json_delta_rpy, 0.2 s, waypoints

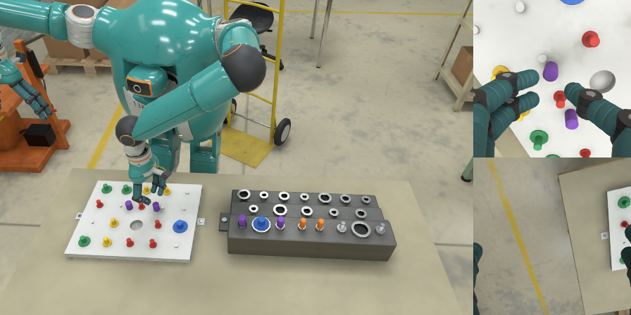R 340 -285 276, 0 0 -100, 0 100 0, 126, tips 0 -75 146, 12 74 147, -12 74 147. L 394 81 84, -3 2 -100, 96 -26 -4, 22, tips 0 20 145, 12 -20 147, -12 -19 147. Base. Camera 960 456 830, -71 -17 -69, -23 97 0

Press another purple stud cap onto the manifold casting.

{"right": {"position": {"x": 0.2, "y": -0.3, "z": -0.2}, "index": {"index_x": 0.0, "index_y": -0.1, "index_z": 0.0}, "middle": {"middle_x": 0.0, "middle_y": -0.1, "middle_z": 0.0}}, "left": {"position": {"x": 0.0, "y": 0.0, "z": -10.0}, "rotation": {"roll": -0.1, "pitch": 0.0, "yaw": 0.0}, "thumb": {"thumb_x": 0.0, "thumb_y": 0.3, "thumb_z": 0.1}, "index": {"index_x": 0.0, "index_y": 0.1, "index_z": 0.1}, "middle": {"middle_x": 0.0, "middle_y": 0.7, "middle_z": 0.1}}, "base": {"forward": 0.0, "left": -0.1, "turn_left": 0.0}}
